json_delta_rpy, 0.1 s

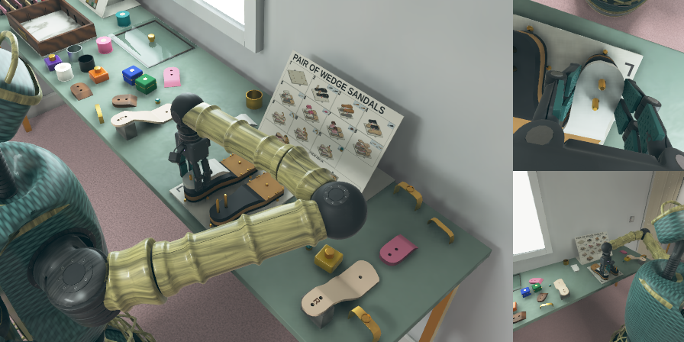R 508 -15 80, 0 0 -100, 8 100 0, 57. Base. Camera -117 -883 1138, 50 51 -70, 71 -70 0

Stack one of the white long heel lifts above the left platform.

{"arm": {"position": {"x": 0.1, "y": -0.1, "z": -5.1}, "grip": 0.41}}
